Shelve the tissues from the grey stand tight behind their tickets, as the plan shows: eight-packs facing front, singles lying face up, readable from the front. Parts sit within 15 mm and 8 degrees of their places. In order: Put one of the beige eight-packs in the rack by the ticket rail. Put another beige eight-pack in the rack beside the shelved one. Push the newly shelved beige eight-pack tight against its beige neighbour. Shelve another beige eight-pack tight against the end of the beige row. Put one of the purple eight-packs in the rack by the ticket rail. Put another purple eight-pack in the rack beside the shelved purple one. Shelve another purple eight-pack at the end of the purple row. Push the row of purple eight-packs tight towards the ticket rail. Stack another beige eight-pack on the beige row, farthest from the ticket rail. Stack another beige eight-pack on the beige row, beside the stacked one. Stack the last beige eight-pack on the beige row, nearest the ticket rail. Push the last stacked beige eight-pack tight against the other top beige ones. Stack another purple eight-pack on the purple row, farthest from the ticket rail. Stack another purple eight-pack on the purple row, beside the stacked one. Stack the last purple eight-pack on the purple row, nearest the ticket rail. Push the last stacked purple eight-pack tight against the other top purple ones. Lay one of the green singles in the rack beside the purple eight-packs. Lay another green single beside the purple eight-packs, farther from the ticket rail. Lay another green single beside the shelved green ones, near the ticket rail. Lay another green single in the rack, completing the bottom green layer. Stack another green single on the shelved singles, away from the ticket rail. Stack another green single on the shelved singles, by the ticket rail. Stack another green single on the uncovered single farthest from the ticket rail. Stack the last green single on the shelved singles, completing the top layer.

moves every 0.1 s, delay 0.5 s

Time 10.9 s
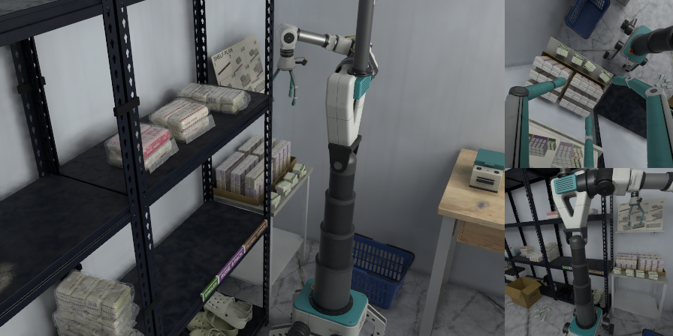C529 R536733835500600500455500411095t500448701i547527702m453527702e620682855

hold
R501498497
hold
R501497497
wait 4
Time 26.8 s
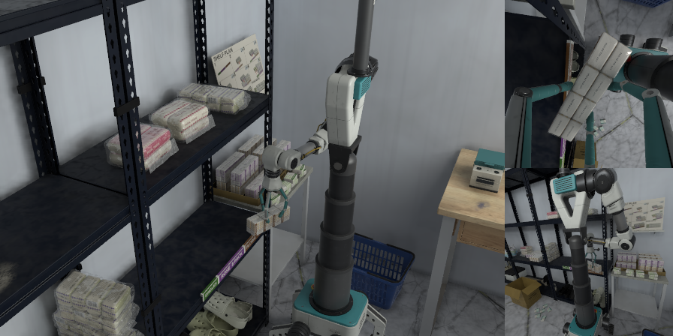C529 R517829740497600500565502424066t500461700i533522700m467522700e588758799

R501521505500498501500
R504516503
R503509501
hold
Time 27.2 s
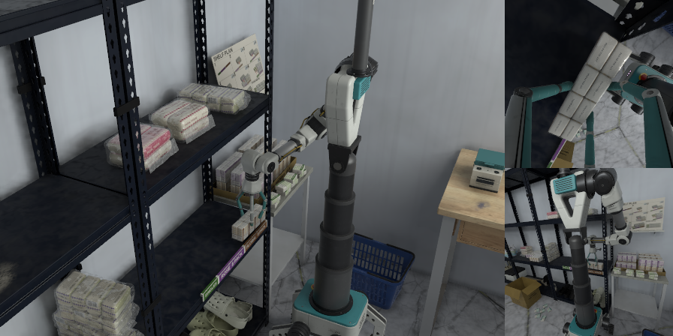C529 R495839747498600498587501451066t500461700i533522700m467522700e571752801

hold
hold
Rt500492500i510506500m490506500
Rt500488500i516509500m485509500
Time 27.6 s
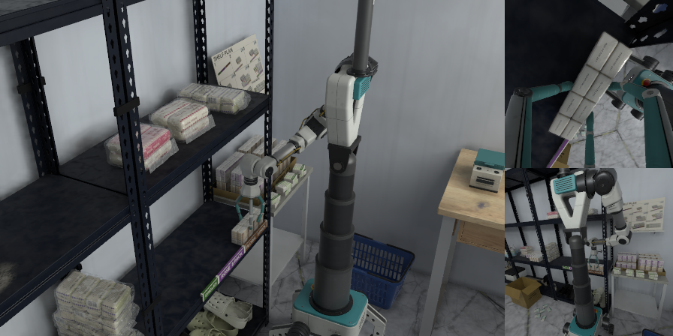C529 R495845749497600498589501454066t500461700i533522699m467522700e571752801

Rt500485499i520511499m481511499
Rt500495500i506503500m494503500
Rt500505500i495495500m505496500
Rt500508501i491493501m509493501
Rt500505500
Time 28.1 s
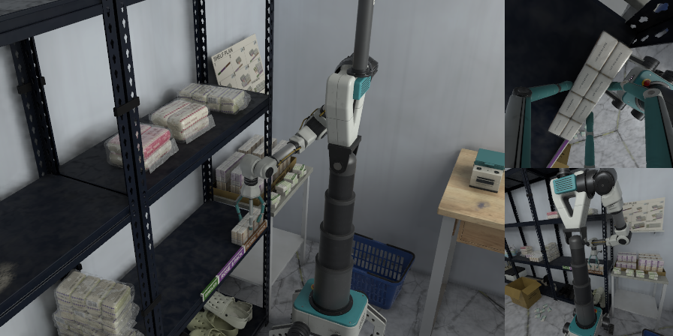C529 R495845749497600498589501454074t500458699i536524699m463524700e571752801

Rt500502500i497498500m503497500
Ri499499500
hold
hold
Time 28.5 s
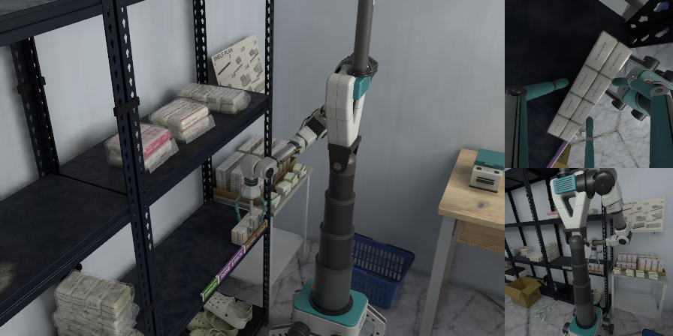C529 R495846750497600498589502454094t500450699i547529699m453529699e571752801

R500484499t500494500i503501500m497502500
R501470498
R505462496500501500500
R514465492500504500500i501501500
R529472485500511499500
R546478478500519499500
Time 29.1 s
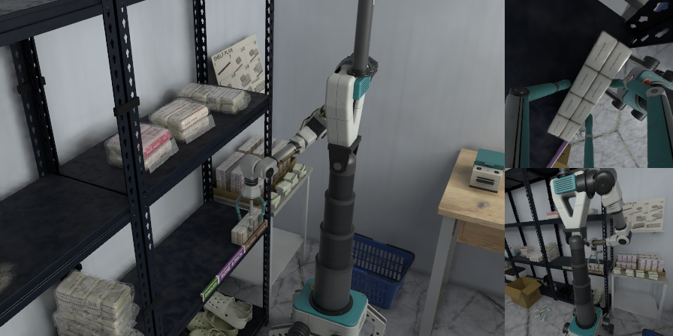C529 R495846750497600498589502454080t500455700i541524699m459524700e571752801

R561480475500528499500e548518492
R573481478500534498500e560520491
R579481491500540498500
R580482506500543498500
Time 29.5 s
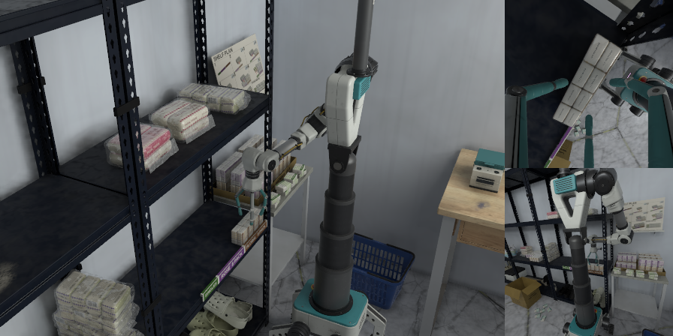C529 R496837749497600498588502453088t500449700i544525699m456525700e572751803

R575485527500546498500
R568488543501549498500
R559491558501551498500
R551494567501553498500
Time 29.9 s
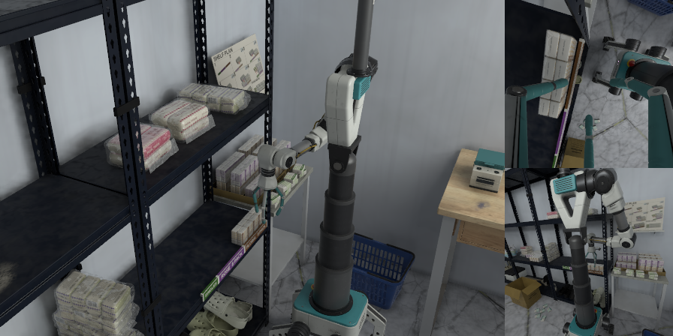C529 R513830742497600498574501432088t500449700i544525699m456525700e584756802

R545495572501554498500e573467523
R541496574501556499500
R540496574501556499500
R539496574501557499500
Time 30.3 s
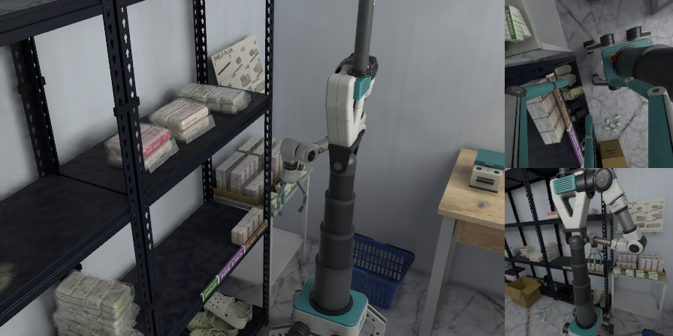C529 R539825750498600499527499404088t500449700i544526699m456525700e609757804

R539496574501557499500
R538496574501557500500e552453513
R538496574501557500500e548455508
R538496574501557500500e545458502
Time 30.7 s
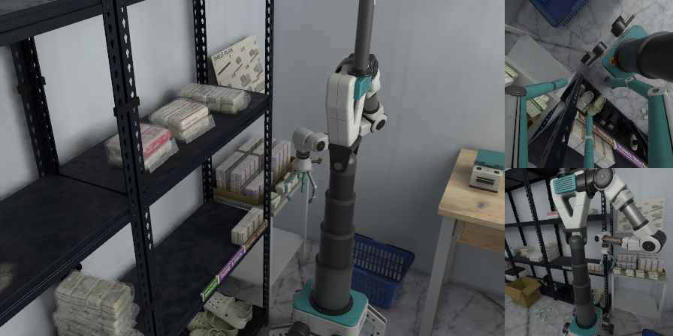C529 R554824772499600499469499405088t500449700i544526699m456525700e633748811

R538495574501557500500e540463496
R538495575501557500500e536471489
R537495576501557499500
R534495578501557499500
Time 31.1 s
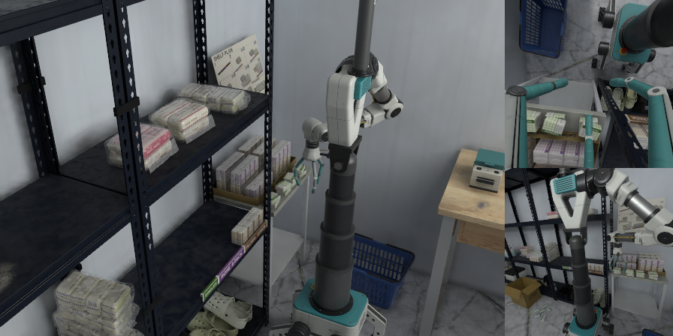C529 R566823795500600499420499441088t500449700i544526699m456525700e651734816

R525495581501555500500
R513494583501554501500
R494494581502552502500
R476493576501551503500
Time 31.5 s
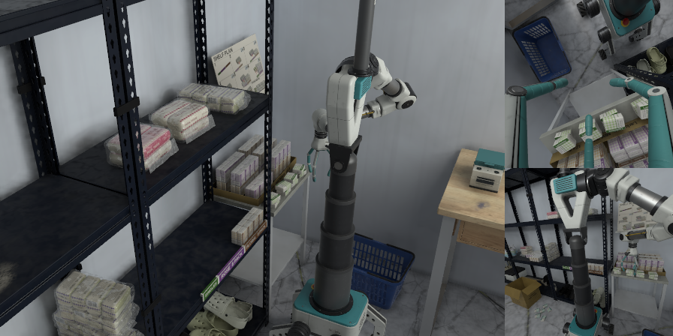C529 R578822818499600499400499498088t500449700i544526699m456525700e664722816

R457493567501548504500
R443493559501546505500
R433493550501542505500
R427493544501539506500
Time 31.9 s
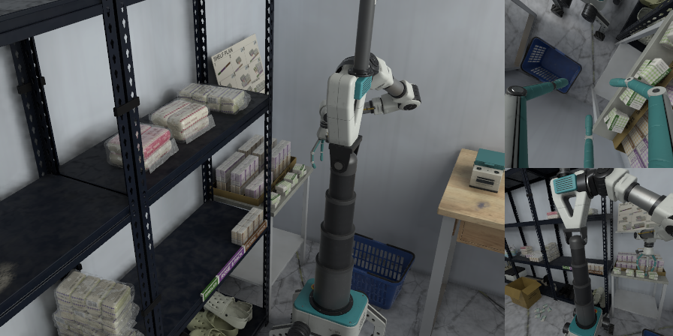C529 R585821840499600499413499549088t500449700i544526699m456525700e668722811

R424493540501532506500
R424493538501524506500
R423492538502515506500
R424492538502508505500
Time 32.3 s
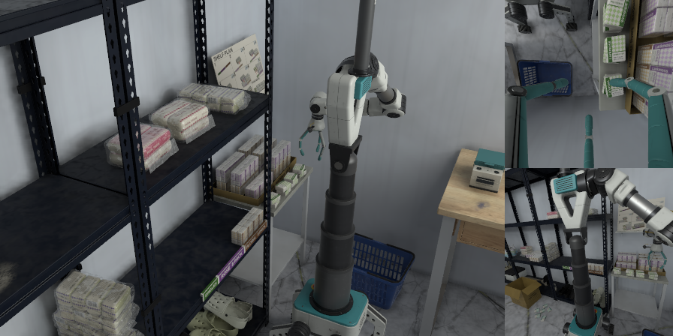C529 R573820865495600502455496589088t500449700i544526699m456525700e656732814

R426492537503503505500
R430493535
R443496528503500503500
R458500520
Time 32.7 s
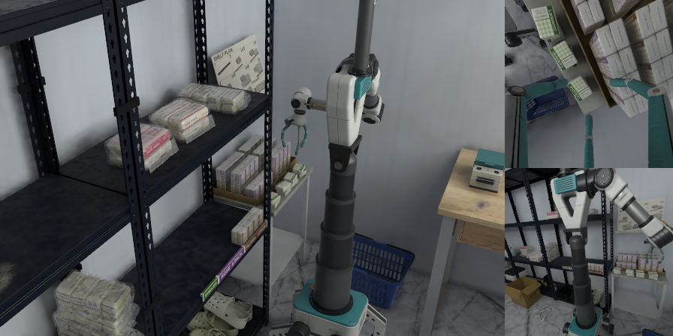C529 R549818879490599504488495599088t500449700i544526699m456525700e633742819

R476501511502500502500
hold
hold
hold
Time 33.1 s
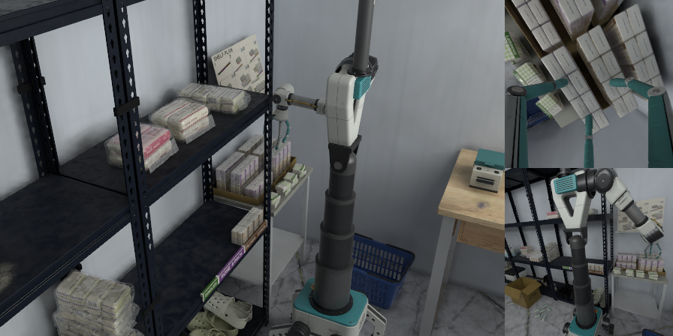C529 R526817891486599506493493599088t500449700i544526699m456525700e609742825

hold
hold
hold
hold
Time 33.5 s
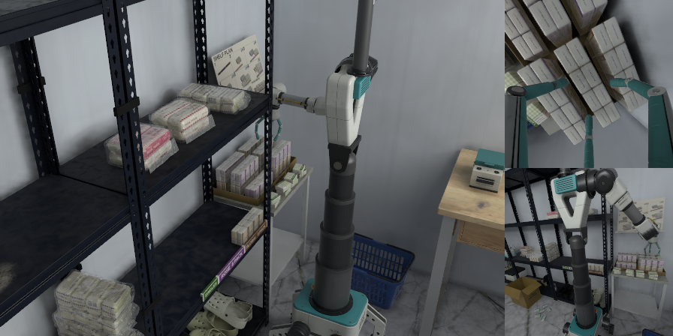C529 R518817895485599507493491599088t500449700i544526699m456525700e597740827

R501498498
R502498498
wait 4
R500509498
R500519498499500500500
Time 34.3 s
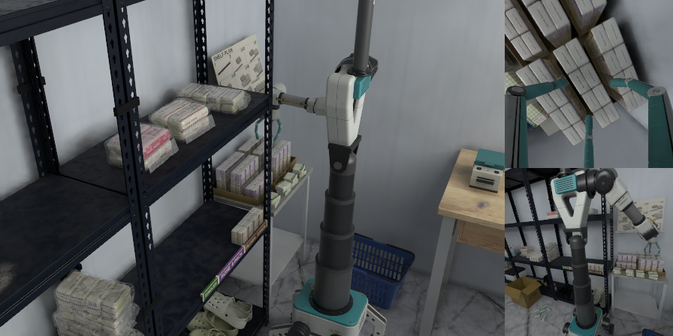C529 R518817896484598508493491599088t500449700i544526699m456525700e597740827

R500527497
R500528497
R500520497
hold
hold
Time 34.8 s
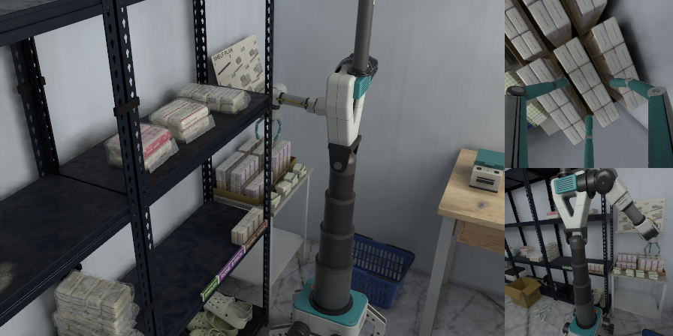C529 R518818896484598508493491599088t500449700i544526699m456525700e597740827

R501500498m499500500
hold
hold
hold
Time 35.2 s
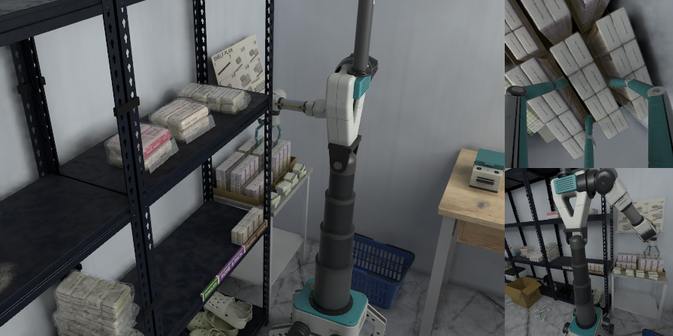C529 R518826895484599507493492599088t500449700i544526699m456525700e594742825

Rt500513500i489493500
Ri487492500m516490499
Rm520487498
Rt500506500i488492500m516490499
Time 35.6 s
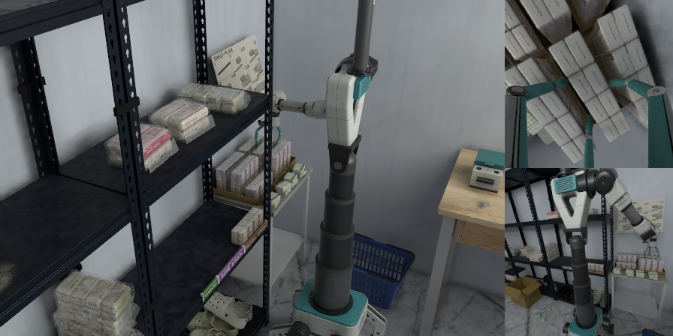C529 R518828895484599507493492599088t500449700i544526699m456526700e594742825

Rt500509499i482489498m513495499
Rt500510499i480488497m511500500
Rt500511499m510504500
Rt500512498m509507499
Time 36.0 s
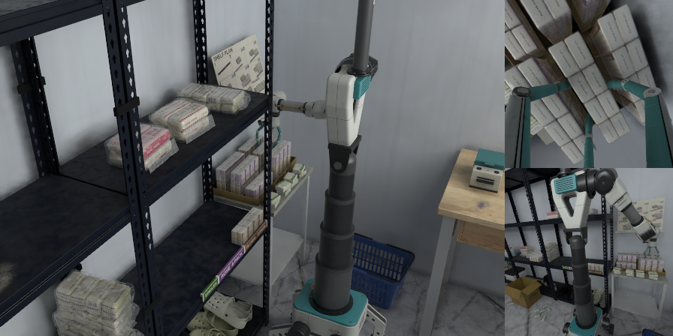C529 R518828895484599507493492599071t500459700i537522700m463520699e594742825

Rm509509498
hold
hold
R501480499
R501462499
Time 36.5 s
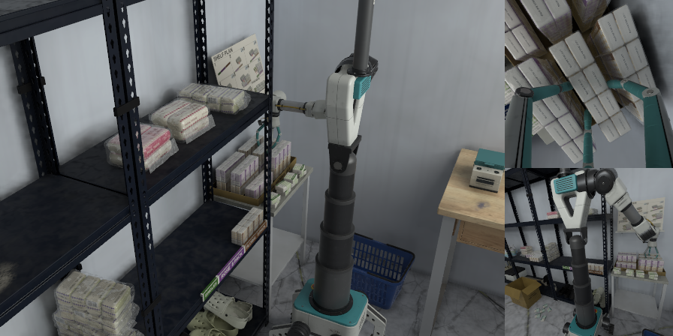C529 R518827895484598507493492599065t500463700i538522701m468517700e594742825

R501447499
R501446498
R501460498
hold
